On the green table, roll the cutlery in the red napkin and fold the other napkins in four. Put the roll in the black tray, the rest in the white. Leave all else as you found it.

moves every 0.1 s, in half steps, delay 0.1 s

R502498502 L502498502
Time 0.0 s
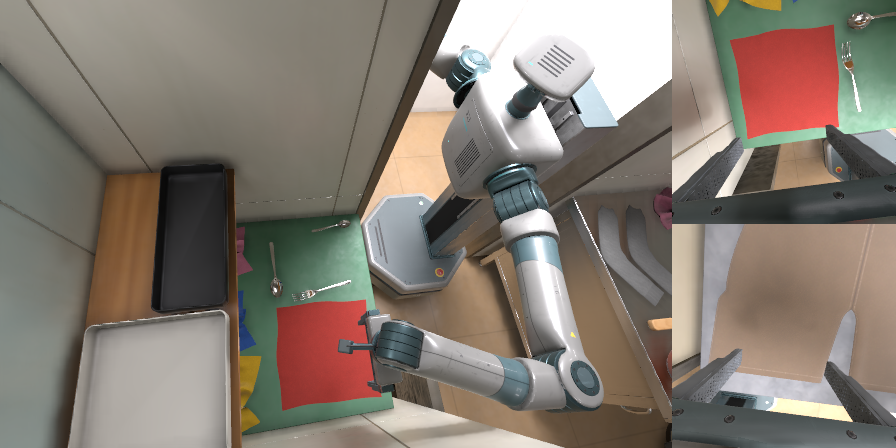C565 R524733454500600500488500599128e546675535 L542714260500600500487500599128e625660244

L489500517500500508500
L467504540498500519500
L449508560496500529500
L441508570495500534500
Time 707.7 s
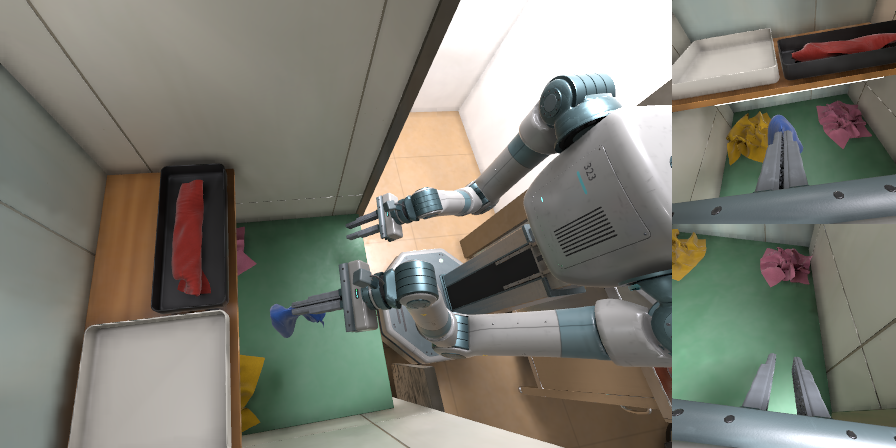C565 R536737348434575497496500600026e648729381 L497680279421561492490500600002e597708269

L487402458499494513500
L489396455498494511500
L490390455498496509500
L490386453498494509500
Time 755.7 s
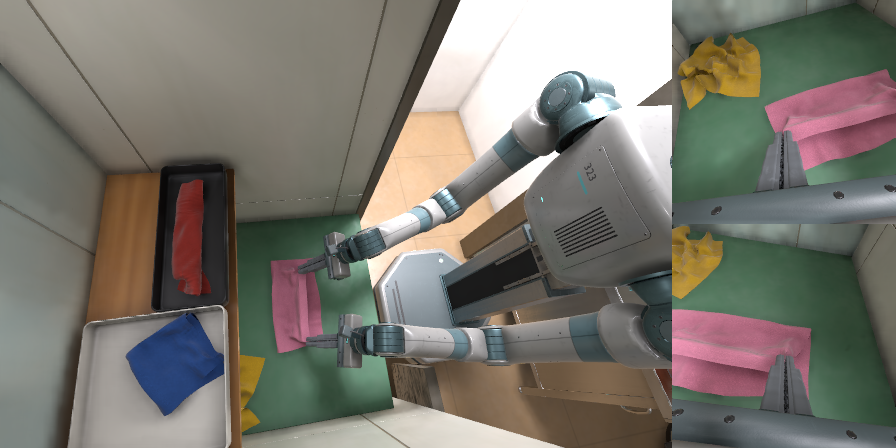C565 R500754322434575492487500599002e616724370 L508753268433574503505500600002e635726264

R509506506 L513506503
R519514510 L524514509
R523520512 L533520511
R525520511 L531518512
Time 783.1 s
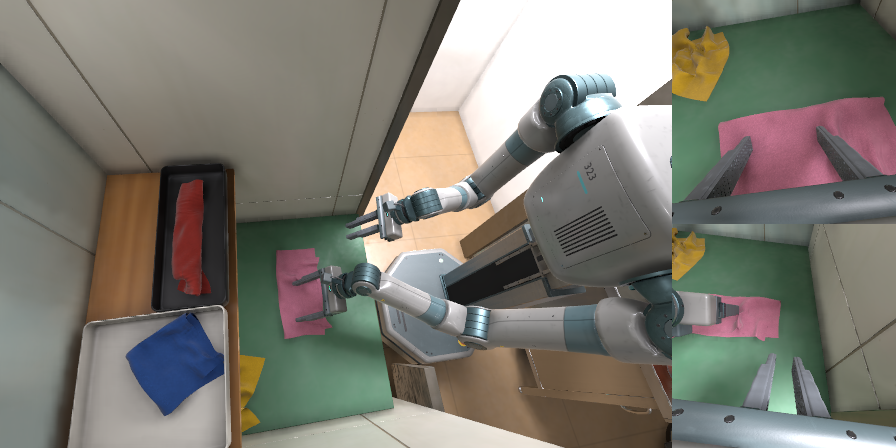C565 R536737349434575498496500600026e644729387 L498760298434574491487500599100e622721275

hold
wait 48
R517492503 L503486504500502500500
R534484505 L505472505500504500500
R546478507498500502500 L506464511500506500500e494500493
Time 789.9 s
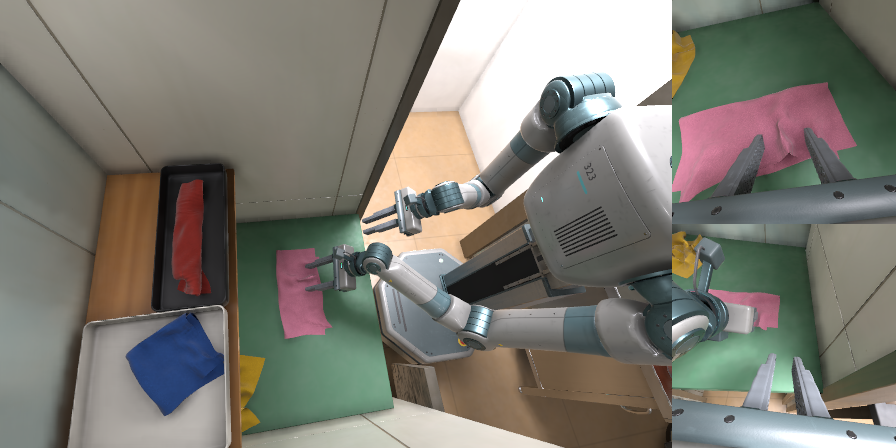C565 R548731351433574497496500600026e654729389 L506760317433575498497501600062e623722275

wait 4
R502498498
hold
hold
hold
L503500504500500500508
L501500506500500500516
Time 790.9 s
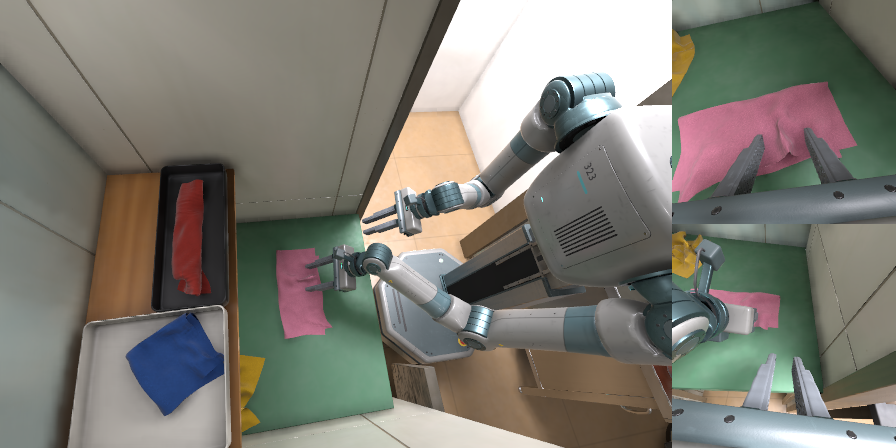C565 R548731351433574497496500600026e654729388 L506760317433575498497500600062e624722275

L502500508
L502500508500502500508
R502500500 L502500510
L502500508
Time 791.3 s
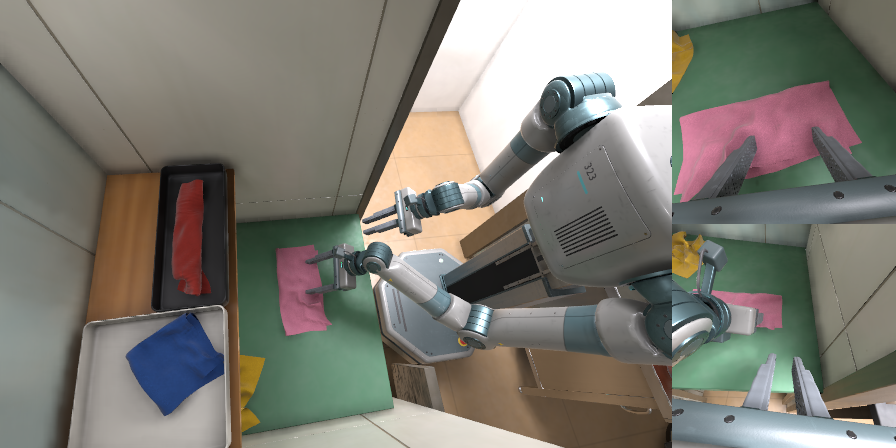C565 R548731351433574497496500600026e654729388 L507760318433574498497500600086e624722276

L501500506
hold
hold
hold
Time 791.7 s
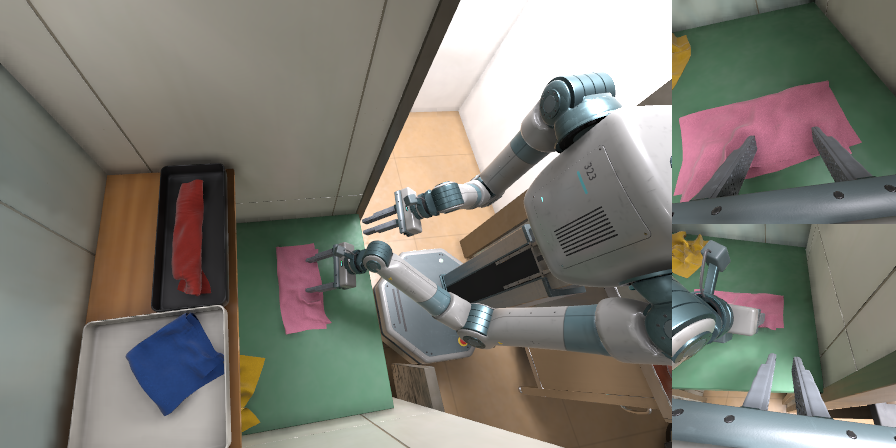C565 R549731351433574497496500600026e654729388 L507760319433574498498500600086e623722276

L500486498500498500492
L499472494500498500490
L498460492500498500492
L500462490500498500496
L501472494
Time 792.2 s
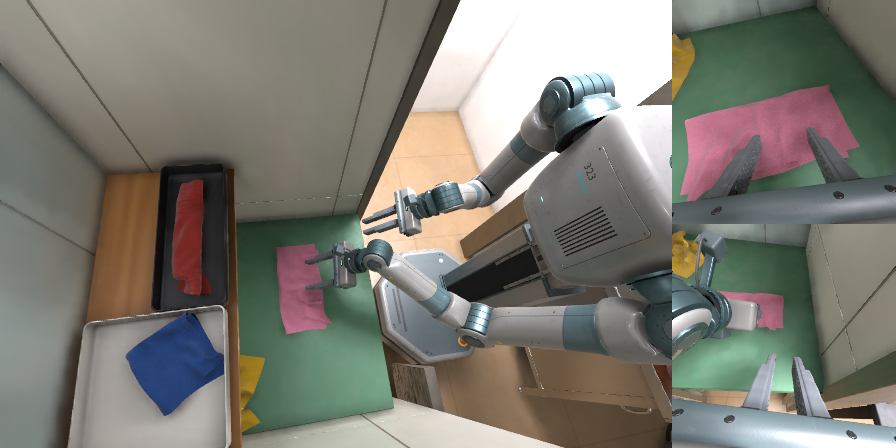C565 R548732351433574497496500600026e654729388 L506757318433575498497500600071e623721277

hold
hold
hold
hold
hold
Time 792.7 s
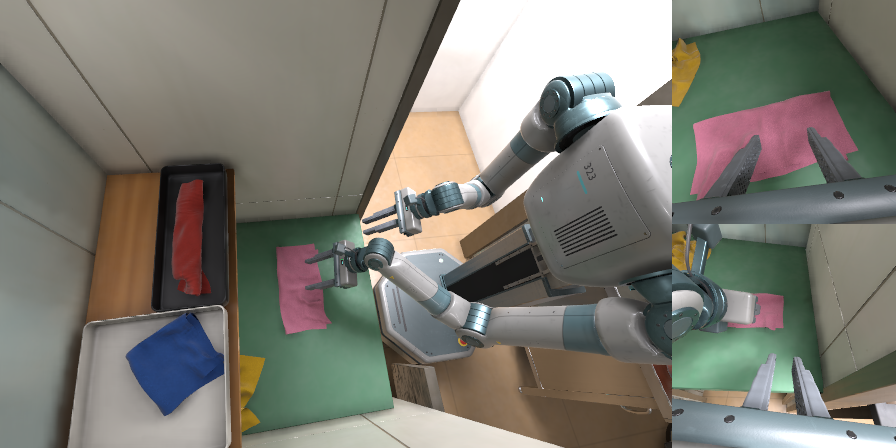C565 R548731351433574497496500600026e654729388 L506754318433575497496500600072e622721277

L491500488500496500500
L481502477500492500500
L473502471500488500500
L473504471500488500500
L473502471500488500500
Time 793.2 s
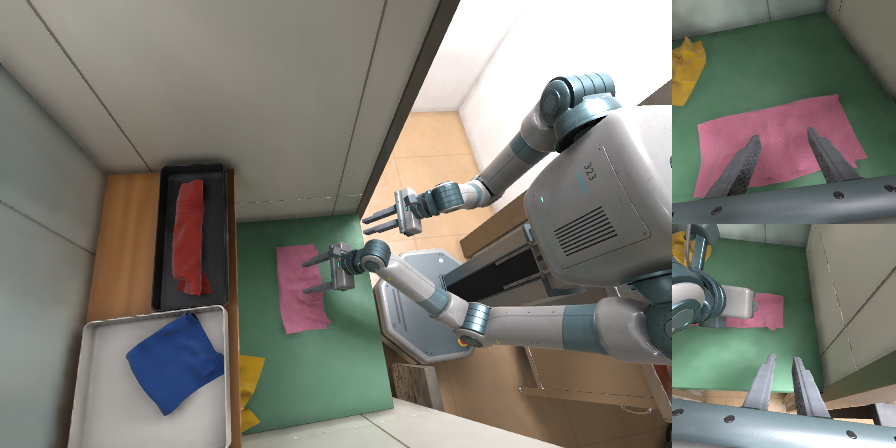C565 R548731351433574497496500600026e654729388 L503754315434575495492500600072e620720277

L475502470500490500500
L484500481
hold
hold
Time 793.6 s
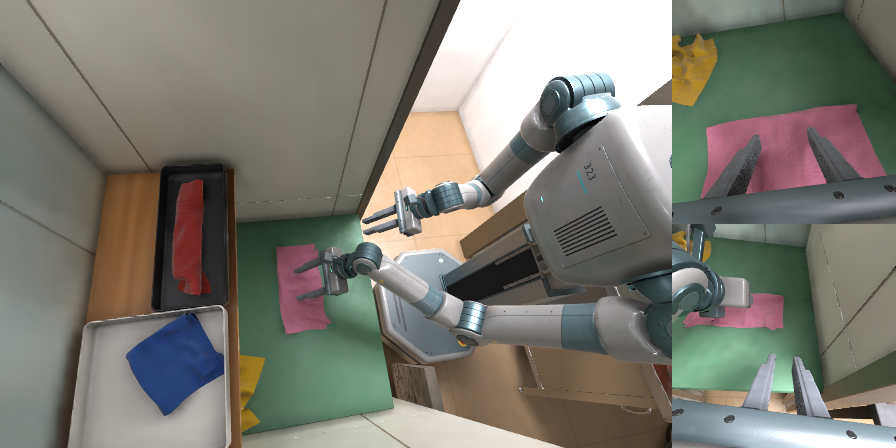C565 R548731351433574497496500600026e654729388 L498755310434575491486500599072e617719278

L502498498
hold
L502500500
L504508499
L506518501
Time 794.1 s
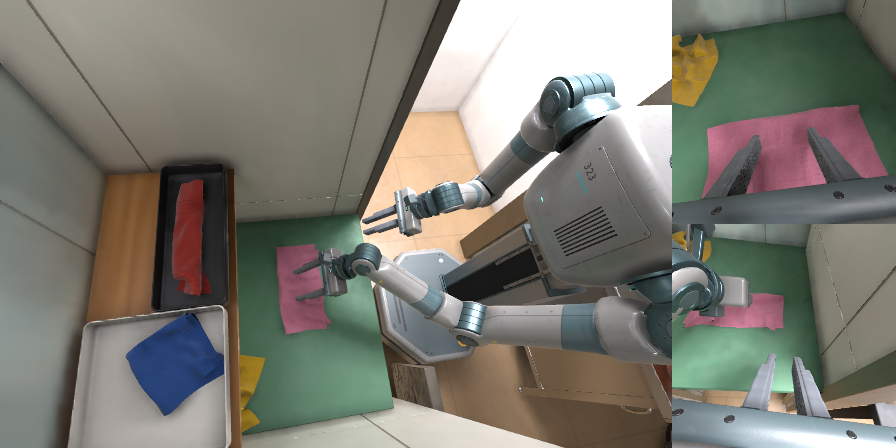C565 R548731351433574497496500600026e654729388 L498755310434575491486500599072e617719277

L506524501
L507524503
L504516501
L504508501
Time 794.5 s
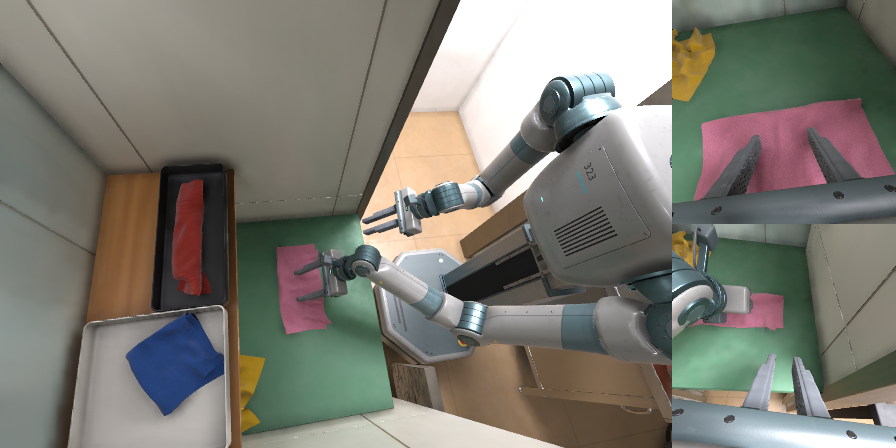C565 R548731351433574497496500600026e654729388 L499760310434575490486500599072e618719278

hold
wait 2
L502500500
L502504500
L502508500
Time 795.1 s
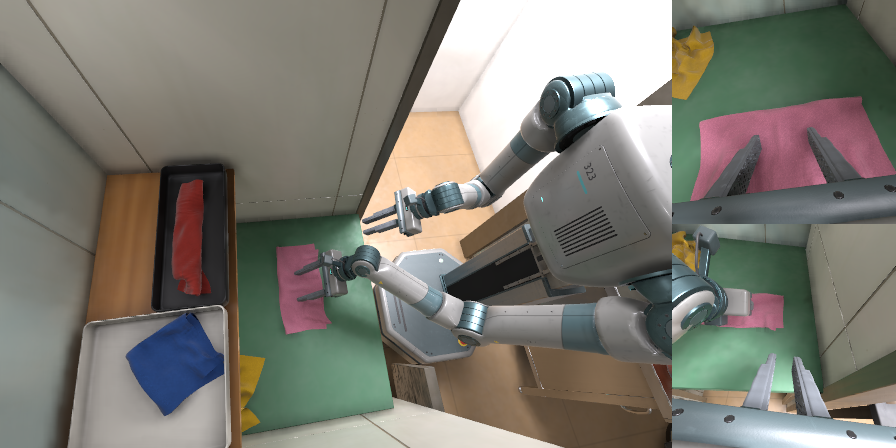C565 R548731351433574497496500600026e654729388 L499760310434575491486500599072e618720278

L502510500
L502510500500498500490
L502508500500498500490
L504506497500500498495
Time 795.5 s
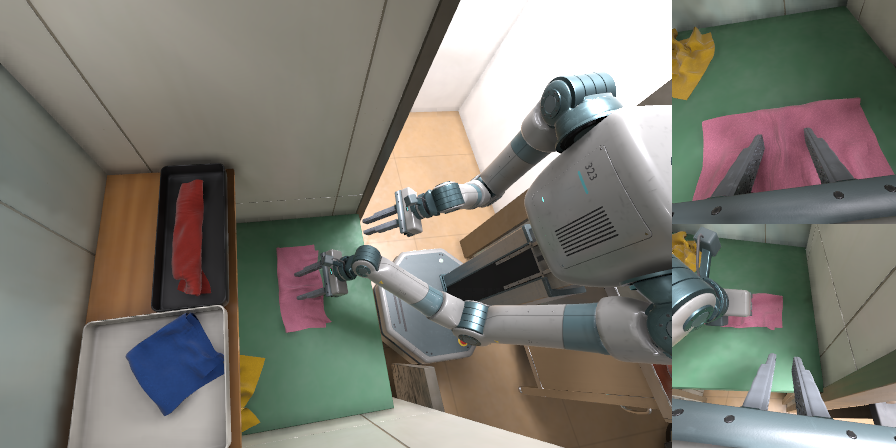C565 R549731351433574497496500600026e654729388 L499760310433574490485500599062e619720278

L504506497500500498500
hold
hold
L504506497500500498490
L504506497500500498490
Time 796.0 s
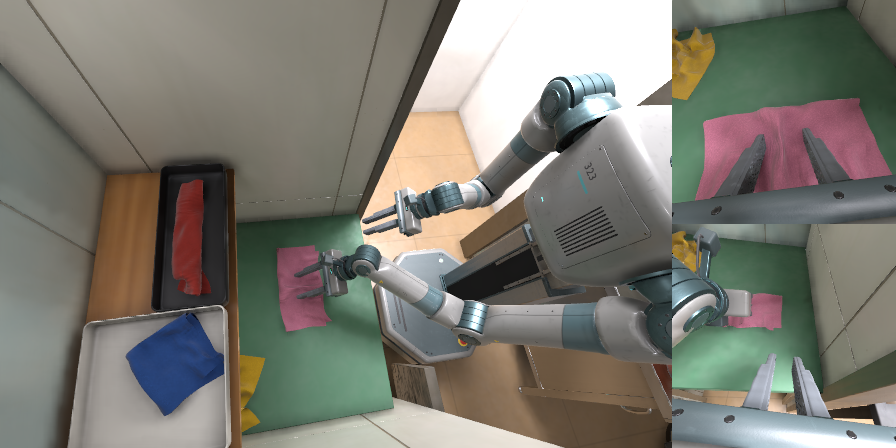C565 R549731351433574497496500600026e654729389 L499760310433574490485500599057e619720278

L504506497500500498495
hold
hold
L504508497
L504508497500500498490
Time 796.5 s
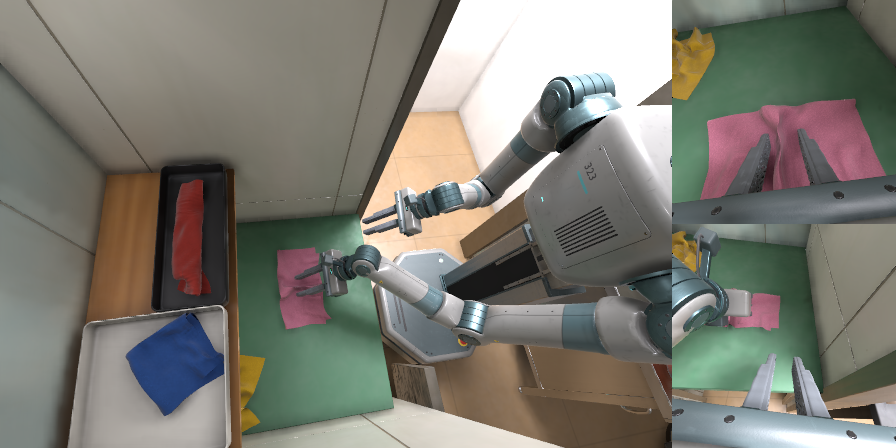C565 R549731351433574497496500600026e654729388 L499760310434574490486500599043e619720278

L504506497500500498490
L504506497500500498495
hold
hold
